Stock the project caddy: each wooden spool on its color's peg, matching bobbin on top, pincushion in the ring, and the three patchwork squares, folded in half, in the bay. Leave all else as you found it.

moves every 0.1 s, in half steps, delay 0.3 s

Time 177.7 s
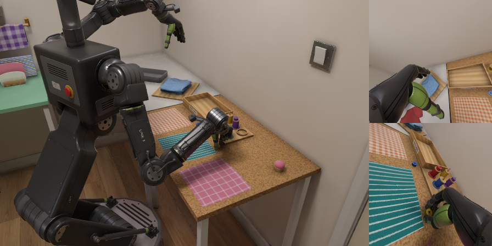C532 R532674499500600502533498594014t515531625i524559626m506561626r490540565l479539559e469656437 L486587578500600500438500422096t515512623i521394624m504394625r487393622l472396602e405556596

Rr500501498l500501498
Rm500496498r500501498l500501498
hold
Ri500496499r499501498
hold
Rt501508498l500500499
hold
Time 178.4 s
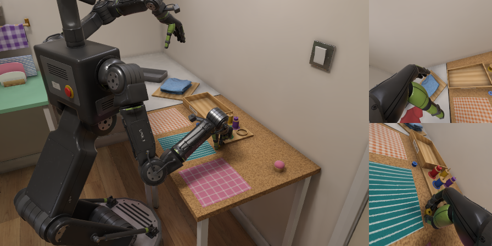C532 R532674499500600502533498594013t515531625i524559626m506561626r490541560l478540554e469656437 L486587578500600500438500422096t515512623i521394624m504394625r487393622l472396602e405556596

Rm500496498
Rr500500499
hold
hold
R497482501m500495499r500501499l501501499e504500506
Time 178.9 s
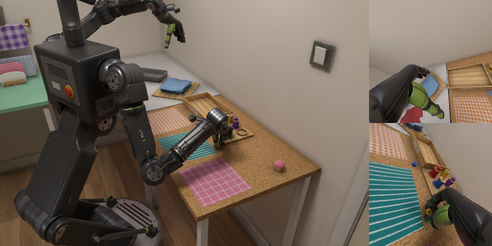C532 R532674499500600502533498594013t516531625i524558626m506561625r490542559l478540553e469656437 L486587578500600500438500422096t515512623i521394624m504394625r487393622l472396602e405556596

R497466501t500509498e513498506
R498448499e523494502
R499434502
R504426511501504498500
R509428524501508498500
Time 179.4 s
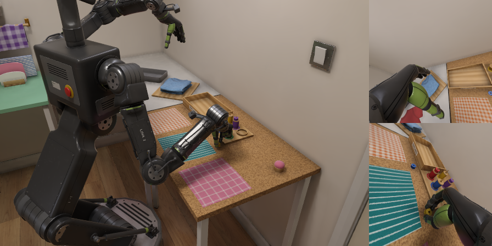C532 R532668499501600502533498594013t515531625i524558626m507561626r490542558l479541552e472655438 L486587578500600500438500422096t515512623i521394624m504394625r487393622l472396602e405556596

R517438545500514500500
R525454562500520500500
R528472574500524500500
R530486581500528500500e538496567
R529496583501528498500e528500574
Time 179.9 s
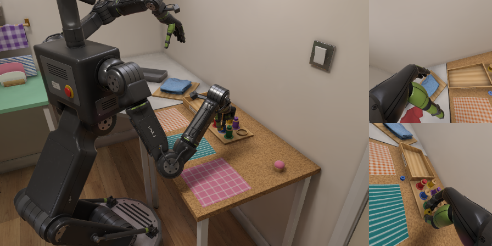C532 R536652509501600502542497591013t515531625i524558626m507561626r490542558l479541552e486651444 L486587578500600500438500422096t515512623i521394624m504394625r487393622l472396602e405556596

R528502585501528498500e521500575
R527506587501528498500
R526506584501528498500
R523506576501524498500
R519506565501520498500
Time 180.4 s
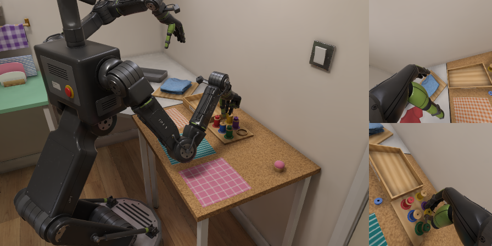C532 R545651531501600502564498576013t515531625i524558626m507561626r490542558l479541552e495650464 L486587578500600500438500422096t515512623i521394624m504394625r487393622l472396602e405556596

R515510550501512498500
R509510535501506498500
R502504516
Rt501508498m499494497
R498498499
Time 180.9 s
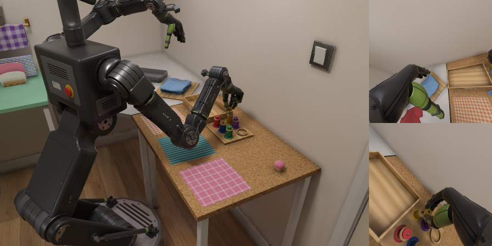C532 R550654547502600501575498566013t515531625i524558626m507561626r490542558l479541552e496648478 L486587578500600500438500422096t515512623i521394624m504394625r487393622l472396602e405556595

hold
hold
hold
R496502498498500499500
R495504498
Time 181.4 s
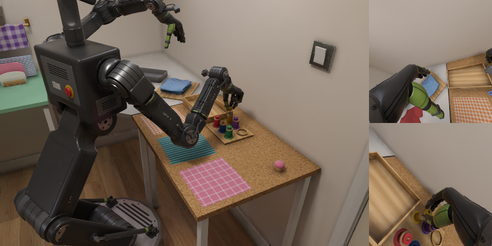C532 R551654548502600502576497565013t516531625i524558626m506560625r490542558l479541552e496648478 L486587578500600500438500422096t515512623i521394624m504394625r487393622l472396602e405556595

R494502499498500499500
R496498500
R497500501
R498504499
R498506499
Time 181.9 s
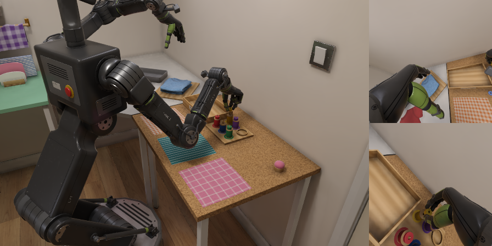C532 R550655548503600500576498565013t516531625i524558626m506560625r490542558l479541552e496648478 L486587578500600500438500422096t515512623i521394624m504394625r487393622l472396602e405556595

R498504499
R498504499
R496506498
R496506500
R497504501t499508498
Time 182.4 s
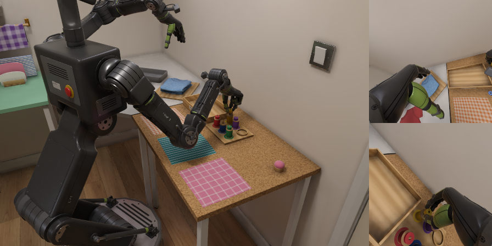C532 R550657547502600500576498565013t516531625i524558626m506560625r490542558l479541552e495649477 L486587578500600500438500422096t515512623i521394624m504394625r487393622l472396602e405556595

R498504499
R498504499
R498506499
R496506500
R496504500
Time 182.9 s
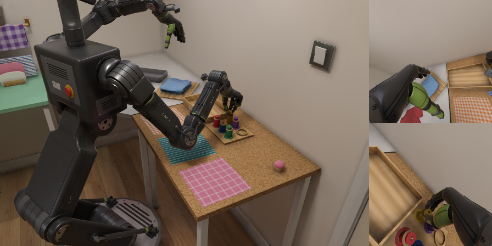C532 R550659547502600500576498565013t516531625i524558626m506560625r490542558l479541552e495650477 L486587578500600500438500422096t515512623i521394624m504394625r487393622l472396602e405556595

R498502499
R498502499
hold
hold
Rt500504499i499498499m500498499
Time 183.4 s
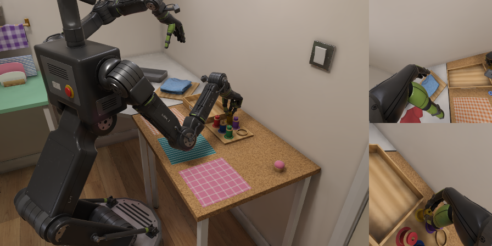C532 R550661548503600501576498565013t516531625i524558626m506560625r490542558l479541552e494650476 L486587578500600500438500422096t515512623i521394624m504394625r487393622l472396602e405556595

Rt500499500i500499500m500499500
Rt500498500i500502500m500502500
Rt500496500i500505500m500504500
Rt500491500i501513500m500511500r500500502l500499502
Ri500513500m500511500
Rt500495500i500508500m500507500r500497504l501498503
Rr500498504l501498503
Rm501500500l501498503
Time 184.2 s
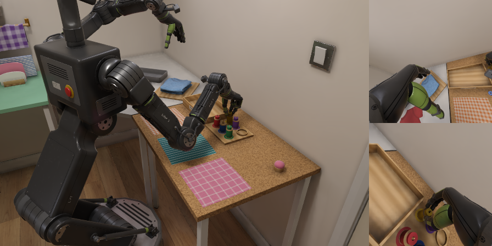C532 R550661547502600500576498565028t515524625i524567626m506567625r490542559l478541553e494650476 L486587578500600500438500422096t515512623i521394624m504394625r487393622l472396602e405556595

Rt500501500r500500502
Rr500500502l500500502
Rr500500502
Rr500500502
Rl500501501
Rr500500501
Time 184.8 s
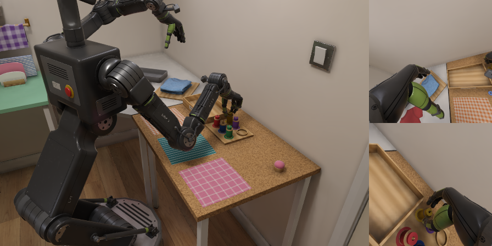C532 R550661547502600500576498565035t516522625i524572626m507572625r490540565l479539559e494650476 L486587578500600500438500422096t515512623i521394624m504394625r487393622l472396602e405556595

hold
R498492499
R498482499
R497470501
R497460501
R496460498
R498466499
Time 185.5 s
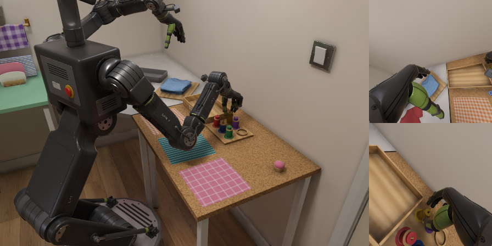C532 R550658548503600501576498565035t516522625i524572626m507572625r490540566l479539559e495649477 L486587578500600500438500422096t515512623i521394624m504394625r487393622l472396602e405556595

R498476499
hold
hold
R497496501
hold
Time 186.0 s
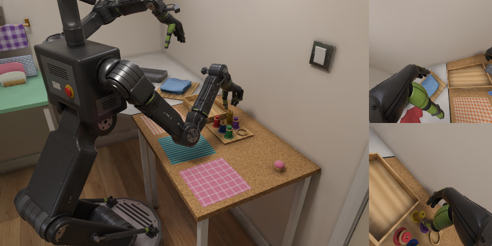C532 R550651547502600500576498565034t516522625i524572626m507572625r490540566l479539559e498647479 L486587578500600500438500422096t515512623i521394624m504394625r487393622l472396602e405556595

Rt499499500i499501500m500499500
Rt499492501i498510502m499490494
Rt499480501i496522501m498475477
Rt500471499i495528499m499475462
Rt501473497i495523497m499484462
Ri495514497m500495472
Ri496505498m501498489
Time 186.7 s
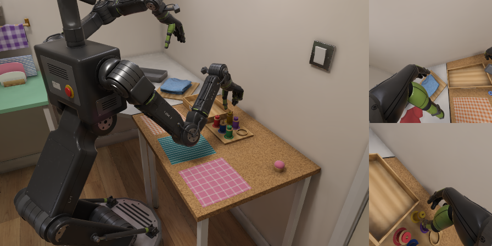C532 R550651548502600500576498565045t514510626i522587628m507554611r490540566l479539559e498647479 L486587578500600500438500422096t515512623i521394624m504394625r487393622l472396602e405556595

Rm501499494
hold
hold
R494498499501494498500t499516501i499489501
R487496499499488497500
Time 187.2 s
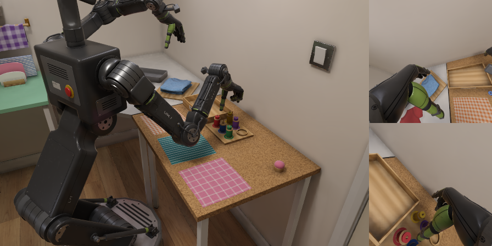C532 R550651548502600500576498565071t515488623i516605624m506543575r490540566l479539559e498647479 L486587578500600500438500422096t515512623i521394624m504394625r487393622l472396602e405556595

R481496498497484497500t500514501i500486501
R477496498499478497500t500511500i500487500
R473496497500474496500t500513500i500487500
R470496498498470495500t500513500i500488500
R469496497496468494500t500511500i500488500
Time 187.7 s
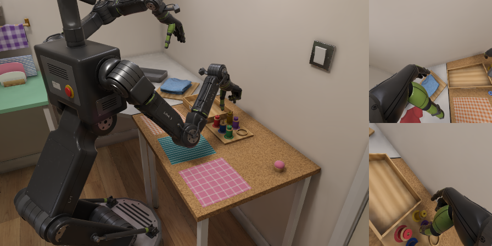C532 R547651547505600500567497574046t515505625i515589625m506543575r490540566l479539559e497648477 L486587578500600500438500422096t515512623i521394624m504394625r487393622l472396602e405556595

R469496497498468495500t500509500i500489500
R469494497498468495500t500501500i500497500m500500499
R469494497498468495500t501505499i501494499m500500497r500500497l500500498
R468496499498468495500t500499500i500499500m500501500r500500501l501500500
R469496497498468495500t500504499i500494499m500500499r500500499l500500499
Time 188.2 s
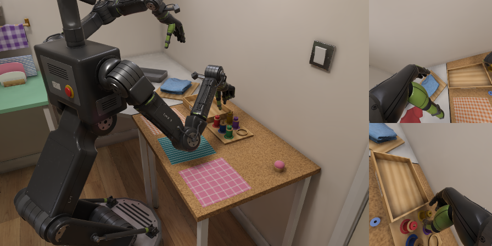C532 R539650547511599500542496590022t515521625i515572625m506543575r490540566l479539559e498648471 L486587578500600500438500422096t515512623i521394624m504394625r487393622l472396602e405556595

R469496497498468495500t500501500i499500500m500500501r500500502l500500501
R469496497497468497500t500504500i500497500r500501500
R469498497497468497500t500499501i500502501r500500501
R469498497498468495500t500503500i500497500r500500499e499500493
R469504497500468496500t500499500i500501500r500500501
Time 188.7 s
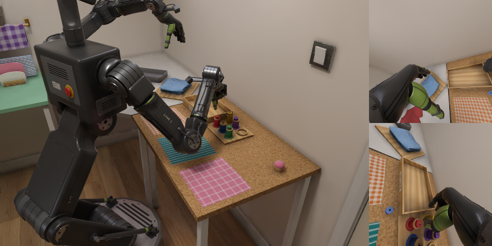C532 R531650546515599502513496599018t515523624i515569625m507543574r490540566l478539559e499647467 L486587578500600500438500422096t515512623i521394624m504394625r487393622l472396602e405556595

R469510497502468496500i500501500
R467514496502468496500r500500501
R467516496500468496500
R469518497502468496500
R469518495502470496500
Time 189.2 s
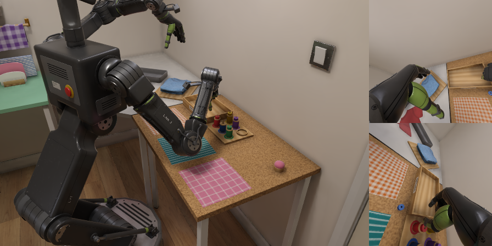C532 R523652545519598507482497598018t515523624i515570625m507543574r490540566l478539559e498648463 L486587578500600500438500422096t515512623i521394624m504394625r487393622l472396602e405556596

R469518495502468496500
R469516497502468496500
R471514496502472496500
R476512496502476496500
R481510498501482498500
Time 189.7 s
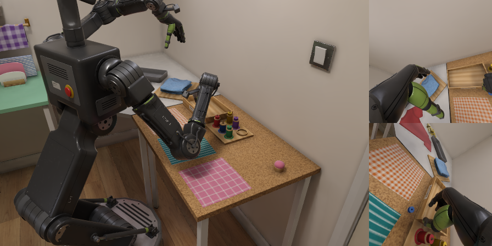C532 R515657545520597514454497589018t515523624i515570625m507543574r490540567l478539559e497648458 L486587578500600500438500422096t515512623i521394624m504394625r487393622l472396602e405556596

R486506498501488498500
R492502499500494500500
R496500500500498500500
R497498501
hold
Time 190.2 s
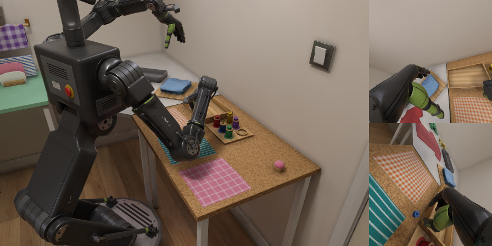C532 R511660544520597517441497581018t515523624i515570625m507543574r490540567l478539559e496648456 L486587578500600500438500422096t515512623i521394624m504394625r487393622l472396602e405556595

hold
R498498499
R502502496
R502506496
R499510497
R498510499
R498510499
R496510498
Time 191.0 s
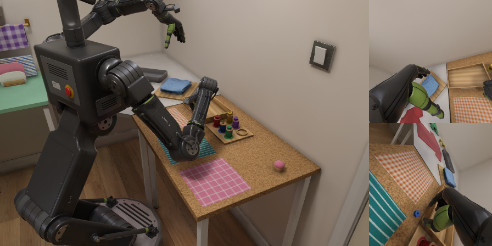C532 R512661544520596518441497581018t515523624i515570625m507543574r490540567l478539559e496648456 L486587578500600500438500422096t515512623i521394624m504394625r487393622l472396602e405556595

R496510500e492506503
R497508501e493506506
R498508499
R498508499
R498510499
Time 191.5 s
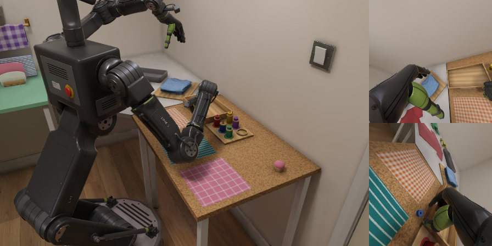C532 R512665544519597517441497581018t515523624i515570625m507543574r490540567l478539559e494649455 L486587578500600500438500422096t515512623i521394624m504394625r487393622l472396602e405556595

R498510499
R496510498
R496508500
R497508501
R498508499
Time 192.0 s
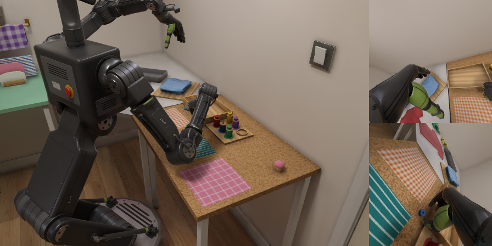C532 R512668544520596517441497581018t515523624i515570625m507543574r490540567l478539559e493650454 L486587578500600500438500422096t515512623i521394624m504394625r487393622l472396602e405556595

R498510499
R498510499
R497508501
R497506501
R498504499
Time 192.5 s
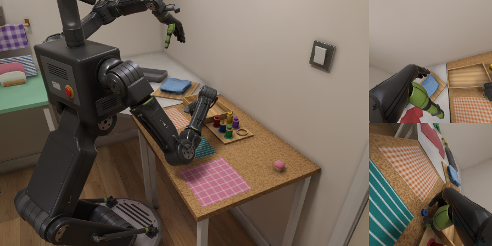C532 R512671544520596517441497581018t515523624i515570625m507543574r490540567l478539559e492651454 L486587578500600500438500422096t515512623i521394624m504394625r487393622l472396602e405556595

R498504499
R498502499
hold
R498500499
hold
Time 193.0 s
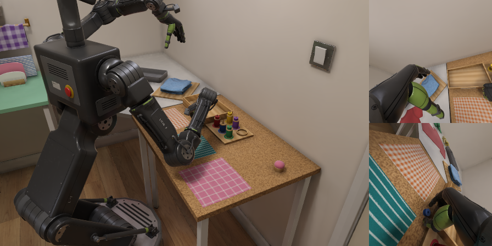C532 R512673544520597517441497581018t515523624i515570625m507543574r490540567l478539559e491651454 L486587578500600500438500422096t515512623i521394624m504394625r487393622l472396602e405556595

R496500498
hold
R497500501500498500500
hold
hold
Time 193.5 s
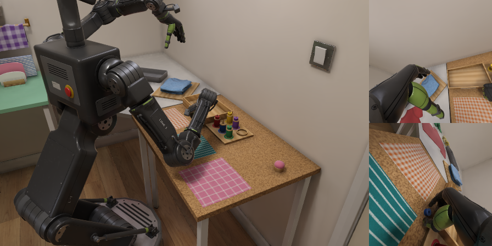C532 R512674544520597517441497581018t515523624i515570625m507543574r490540567l478539559e491651453 L486587578500600500438500422096t515512623i521394624m504394625r487393622l472396602e405556595

Rt500503500i500498500
Rt500505500i500495500
hold
Rt500505500i500495500
Rt500505500i500495500
Ri500495500
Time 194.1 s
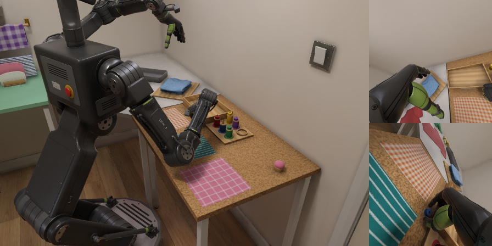C532 R512674544519597518440497580013t515526624i515566625m507543574r490540567l478539559e491651454 L486587578500600500438500422096t515512623i521394624m504394625r487393622l472396602e405556595

Rt500505500i500495500
Rt500501500i500499500
R498500499t501506498i501495498m500500499r500500498l501500499
Rm500500497r500500497l501500497
Ri501494499
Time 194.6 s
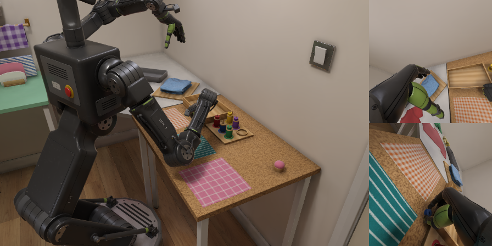C532 R512674544519597518440497580008t515530625i515562626m507543574r490540567l478539559e491651454 L486587578500600500438500422096t515512623i521394624m504394625r487393622l472396602e405556595

Ri500495499m500500497r500500497
Rm500500497r500500497l500501498
Rr500501498
hold
hold
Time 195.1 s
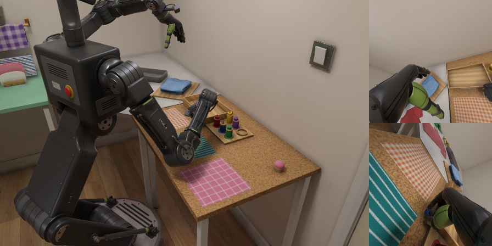C532 R512674544519597518440497580007t515530624i515561625m507544569r490540562l479540556e491651453 L486587578500600500438500422096t515512623i521394624m504394625r487393622l472396602e405556595

hold
hold
Rt501506499r500500499
Rt501507499i501495499m500500499
Rm500501498r500501498l500500499
hold
Ri501494498
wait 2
R497484501
R497466501
R498444499500502500500t501506499i500496499
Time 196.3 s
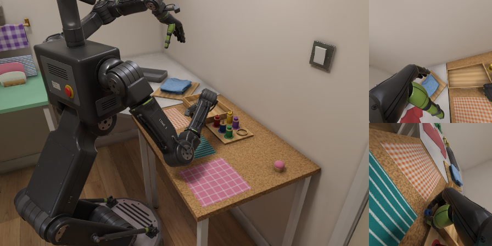C532 R512674544519597517440497580007t515530625i516560625m507545567r490542560l479540554e491651453 L486587578500600500438500422096t515512623i521394624m504394625r487393622l472396602e405556595

R497434497500504500500e519488515
R502434495500508500500m500499501r500500501e518490514
R506444492500516500500
R515460487500524500500
R518476484498530499500
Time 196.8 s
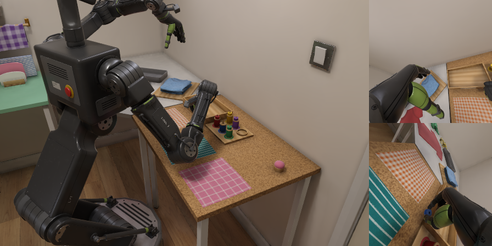C532 R512661543520597517443497582007t515531625i515561626m507544567r490542560l479540554e495649456 L486587578500600500438500422096t515512623i521394624m504394625r487393622l472396602e405556595

R521484483498532499500
R522484481500534500500
R522484481500534500500
R521484483501534498500
R523486484499534497500e491506500
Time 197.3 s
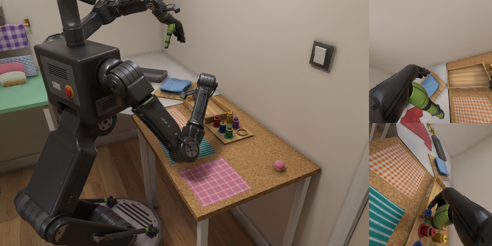C532 R518654539523597510468498595007t515531625i515561626m507544568r490542560l479540554e496648454 L486587578500600500438500422096t515512623i521394624m504394625r487393622l472396602e405556595

R523488484498534499500
R521492487500534500500
R517494490501534498500
R518496493499534497500
R518500493498532499500
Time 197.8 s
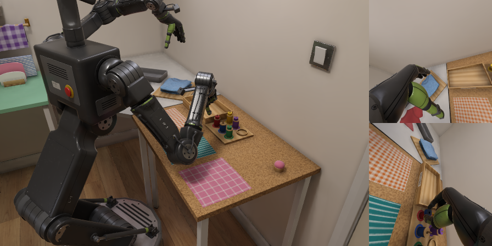C532 R525651534525597502499498600007t515531625i515561626m507544568r490542560l479540554e494649453 L486587578500600500438500422096t515512623i521394624m504394625r487393622l472396602e405556596

R518500495500534500500
R519500496501534498500
R519498496499534497500
R518498495498534499500
R518500495500534500500
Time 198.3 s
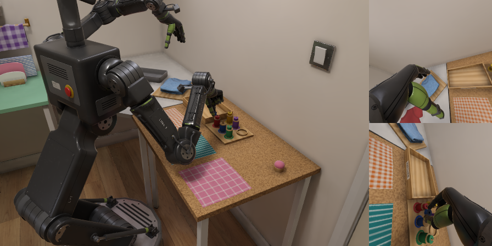C532 R531652532525597494531497595007t515531625i515561626m507544568r490542560l479540554e492651456 L486587578500600500438500422096t515512623i521394624m504394625r487393622l472396602e405556596

R520500494501532498500
R518500493499528497500
R518502495498524499500
R518504493500516500500
R518506493
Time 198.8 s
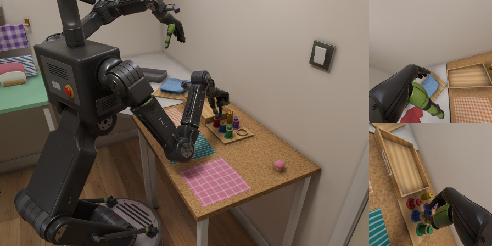C532 R536652530523597487558498581007t515531625i515561626m507544568r490542560l479540554e492652461 L486587578500600500438500422096t515512623i521394624m504394625r487393622l472396602e405556596

R511504494
hold
hold
hold
hold
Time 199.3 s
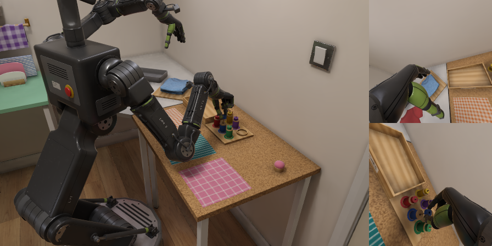C532 R540654529521597485564498577007t515531625i515561626m507544568r490542560l479540554e492652461 L486587578500600500438500422096t515512623i521394624m504394625r487393622l472396602e405556595

R496498500
R491502500
R491504500
R494502499t500505499l500500501
hold
R496500500
R498504499
